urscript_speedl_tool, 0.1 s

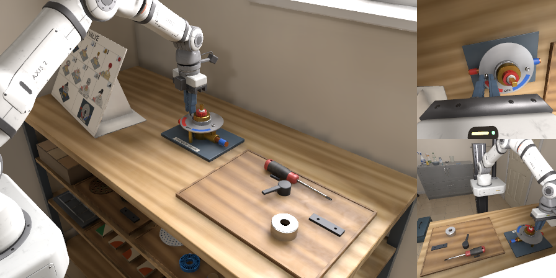R -61 546 1082, 0 100 1, 65 1 -76, 9. Base. Camera 639, 0 52 85, 100 1 0

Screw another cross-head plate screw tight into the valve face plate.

speedl(in_tool([0.001, 0.000, 0.028, 0.00, 0.00, 0.00]), a=5)
rq_move(255)
set_base([0.000, 0.000, 0.00])
